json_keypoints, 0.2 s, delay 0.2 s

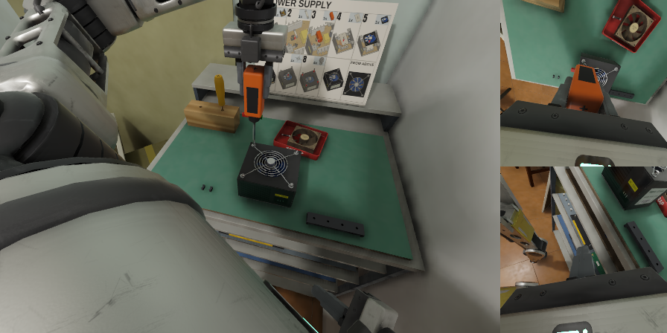R 231 -13 29, 17 76 -63, 86 20 47, 0. L 397 329 272, -1 -1 -100, 50 -87 1, 42. Base. Head 44 51. Camera 94 52 507, 45 44 -78, 69 -72 0
{"right": {"points": [211.0, -104.3, 104.8, 222.3, -15.1, 24.7, 239.5, -11.1, 34.1]}, "left": {"points": [398.0, 330.8, 391.9, 412.3, 302.6, 272.1, 381.6, 356.2, 271.7]}, "base": [0.0, 0.0, 0.000], "head": [0.766, 0.889]}

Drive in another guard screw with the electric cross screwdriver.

{"right": {"points": [211.6, -103.9, 104.8, 222.8, -14.8, 24.6, 240.1, -10.8, 34.0]}, "left": {"points": [401.1, 326.3, 410.4, 412.1, 302.3, 290.5, 387.2, 347.7, 290.3]}, "base": [-0.1, 0.1, 0.000], "head": [0.764, 0.888]}
